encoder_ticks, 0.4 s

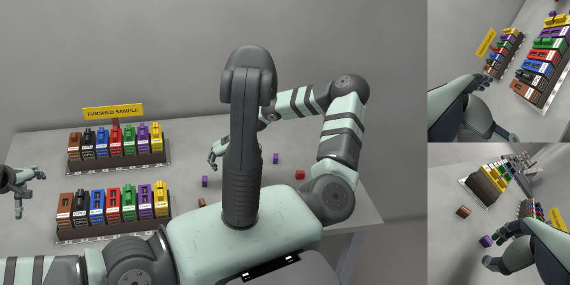R joints 123 44 36 106 16 -18 -91, 492 -164 946, 2 0 -100, 38 93 1, 29, tips 13 18 104, 20 60 105, 5 60 105, -9 34 55. L joints 156 80 42 106 66 -17 -89, 454 379 1074, 0 0 -100, -87 50 -1, 81, tips 13 27 93, 18 -105 93, 4 -106 95, -11 -106 91. Torso joints 755. Base. Camera -406 248 1873, 70 -30 -64, -40 -92 0
3452,2547,2453,3258,2234,1846,1009,29,13,18,104,20,60,105,5,60,105,-9,34,55,3824,2957,2528,3254,2800,1854,1030,81,13,27,93,18,-105,93,4,-106,95,-11,-106,91,755,0,0,2048

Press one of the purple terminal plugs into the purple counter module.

3449,2644,2369,3117,2228,1719,900,29,12,18,105,20,61,106,5,60,105,-8,34,55,3824,2956,2529,3254,2800,1854,1031,81,13,27,92,18,-106,93,4,-106,95,-11,-106,91,755,0,0,2048
